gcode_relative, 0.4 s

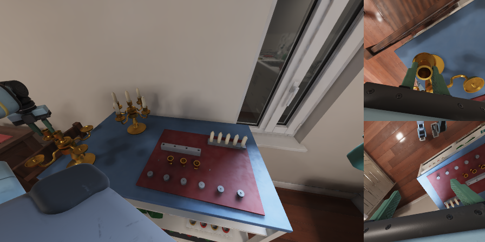R 335 -147 480, 0 0 -100, 0 100 0, 110. L 217 836 198, 0 -4 -100, 92 -40 2, 30. Base. Head 30 36. Camera 164 44 589, 70 40 -59, 50 -87 0

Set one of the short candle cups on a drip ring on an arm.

T2 G91 G1 X0.0 Y0.0 Z0.0 A0.1 B0.0 C-0.2 S42.1
